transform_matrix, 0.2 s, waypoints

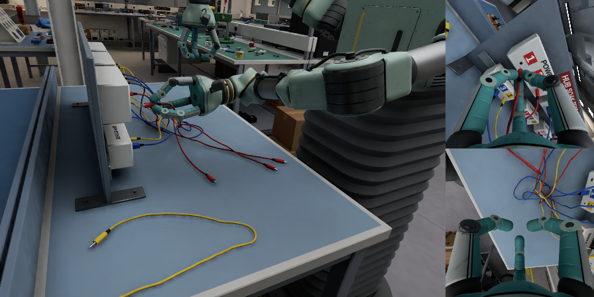R 495 -296 230, 0 0 -100, 77 -64 0, 26, tips 0 -21 132, 18 11 132, -18 10 133. L 675 -70 178, 99 2 -11, 11 0 99, 5, tips 0 11 147, 10 -6 147, -7 -7 146. Base. Camera 818 523 384, -42 -79 -46, -90 43 8
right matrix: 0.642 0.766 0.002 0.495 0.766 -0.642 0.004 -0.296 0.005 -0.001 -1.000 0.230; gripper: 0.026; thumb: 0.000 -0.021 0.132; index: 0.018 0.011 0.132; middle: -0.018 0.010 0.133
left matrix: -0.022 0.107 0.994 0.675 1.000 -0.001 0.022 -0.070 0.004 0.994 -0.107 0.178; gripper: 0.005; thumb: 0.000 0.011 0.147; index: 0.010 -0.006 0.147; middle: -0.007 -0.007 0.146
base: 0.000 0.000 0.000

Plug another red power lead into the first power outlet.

right matrix: 0.636 0.772 -0.001 0.494 0.772 -0.636 0.000 -0.297 0.000 -0.001 -1.000 0.230; middle: -0.019 0.010 0.133
left matrix: -0.020 0.108 0.994 0.676 1.000 -0.002 0.021 -0.069 0.005 0.994 -0.108 0.176; gripper: 0.000; thumb: 0.000 0.000 0.141; index: -0.003 0.001 0.139; middle: 0.004 0.002 0.138
